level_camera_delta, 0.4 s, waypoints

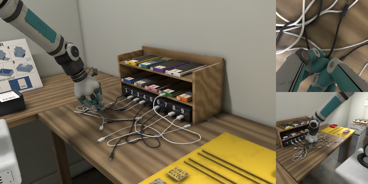R -183 418 978, 33 93 15, 29 5 -96, 3, tips 0 -8 146, -21 7 90, 5 6 146, 14 2 115, 10 -8 116. Base. Camera 459, -2 34 94, 100 7 0

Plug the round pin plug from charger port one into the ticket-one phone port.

R495503468499510501499t500502500i501500503m498498498r497486485l506514484 B500500500
